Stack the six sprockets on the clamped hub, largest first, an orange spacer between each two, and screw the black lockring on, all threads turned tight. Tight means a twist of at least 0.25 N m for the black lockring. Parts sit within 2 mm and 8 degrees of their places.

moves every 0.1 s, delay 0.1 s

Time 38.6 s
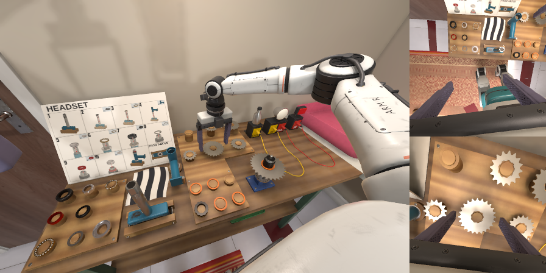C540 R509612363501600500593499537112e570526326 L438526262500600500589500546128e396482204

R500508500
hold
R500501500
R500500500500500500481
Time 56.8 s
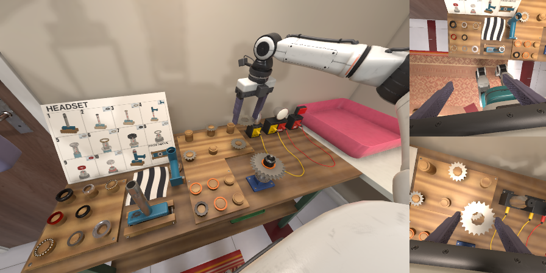C540 R542582367496599511592499540089e603523309 L438526262500600500589500546128e396482204

R513495446499495500500
R513495446498495500500
R513495447498495500500
R512496449498495499500
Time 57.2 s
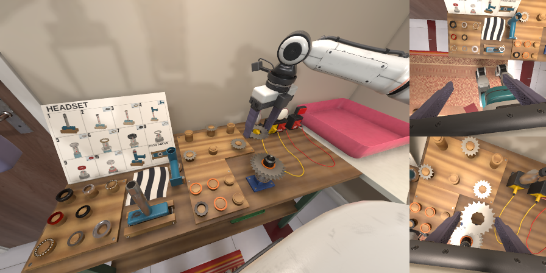C540 R548579344495599511589499546089e615531298 L438527262500600500589500546128e396483204

R512499452498495499500
R509507464499496500500
R505516478499498500500
R502519490
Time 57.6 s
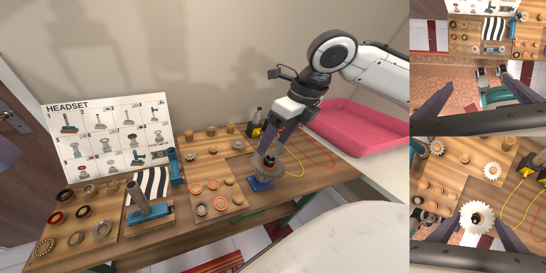C540 R552580327495599510586499552089e621538291 L438526262500600500589500546128e396483204

R501516496
R501509499
R500503500
hold
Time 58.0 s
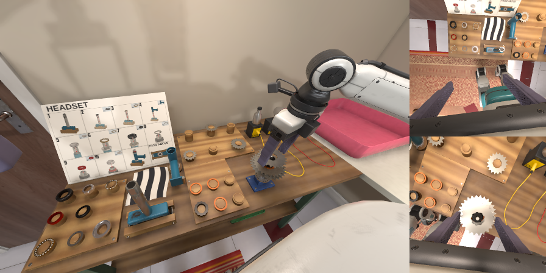C540 R553586325495599509586499552089e622540289 L438526262500600500589500546128e396482204

hold
R500501500
R499504500
R499507500
R500509500
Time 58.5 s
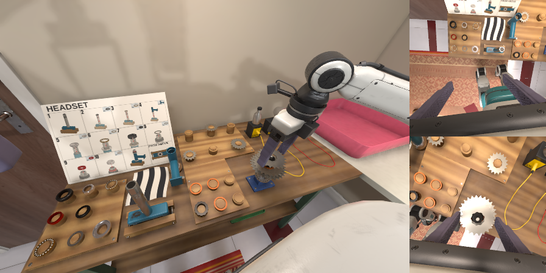C540 R553587325495599509586499552089e622540289 L438526262500600500589500546128e396482204

R501510500
R500511500
R500511500
R500510500
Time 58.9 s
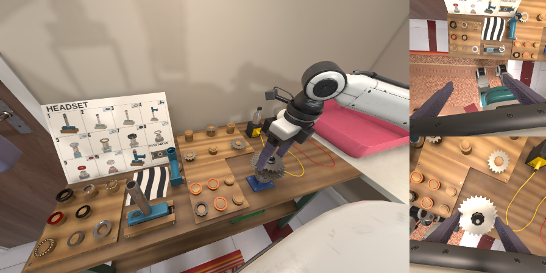C540 R553593325495599509586499552089e623541288 L438526262500600500589500546128e396482204

R500505500
hold
R500500500
hold
R500500500500500500511
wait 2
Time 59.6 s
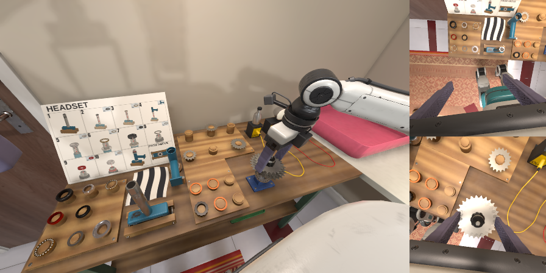C540 R553594325495599509586499552089e623541288 L438527262500600500589500546128e396482204

hold
hold
hold
R500499500
R500494500
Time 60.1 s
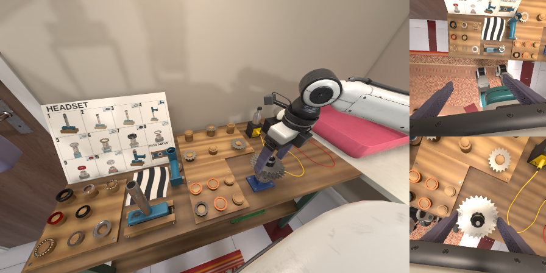C540 R553594325495599509586499552100e623541288 L438527262500600500589500546128e396482204

R500487500
R499474500
R495465499499501500460
R480471497498503500460
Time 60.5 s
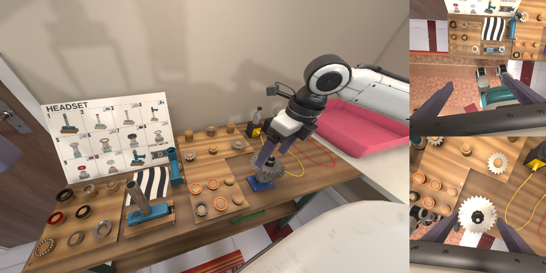C540 R551582325495599509586500551100e621538291 L438526262500600500589500546128e396483204

R464483496498506499460e478465529
R454496495497507498500e470459533
R451504494497508499472
R450510493497508499500
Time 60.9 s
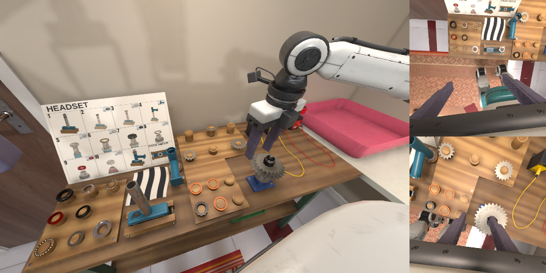C540 R531581322499600505591499541060e608523305 L438527262500600500589500546128e396482204

R449511494497508500500
R450515494497507500500
R454521494497507500500
R465533496498505501500e464497517
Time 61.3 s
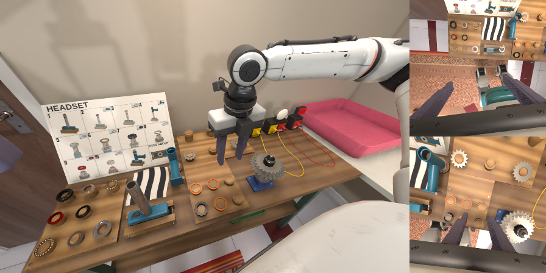C540 R511588320501600501595498531052e587514317 L438527262500600500589500546128e396482204

R477543498499503501500e475508514
R488545499e485515511
R496542499e493517508
R500531499500500501500e498513505
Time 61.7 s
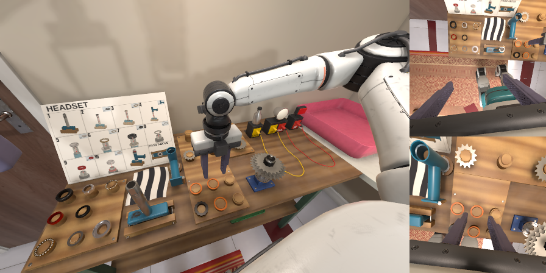C540 R507607319501600500596499529052e578518322 L438526262500600500589500546128e396483204

R500519500e499508503
R500509500
hold
hold
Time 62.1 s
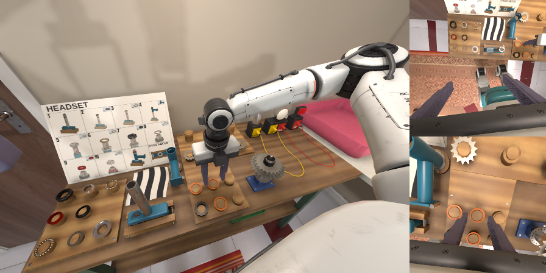C540 R507610319501600500596499529052e578521323 L438527262500600500589500546128e396482204

hold
R500503500
R499507500
R499511500
R500512501
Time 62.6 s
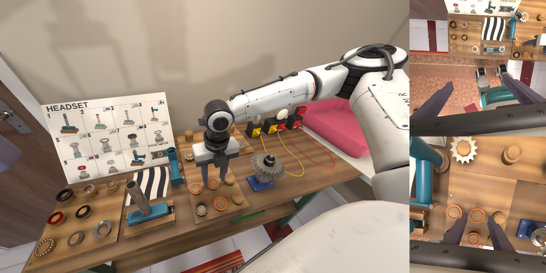C540 R506612319501600500596499529052e577522323 L438526262500600500589500546128e396483204

R500510500
R500508500
hold
hold
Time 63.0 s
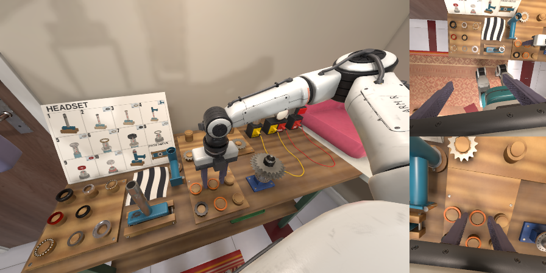C540 R506616319501600500596499529052e577524324 L438526262500600500589500546128e396483204

R500500500500500500483
hold
hold
hold
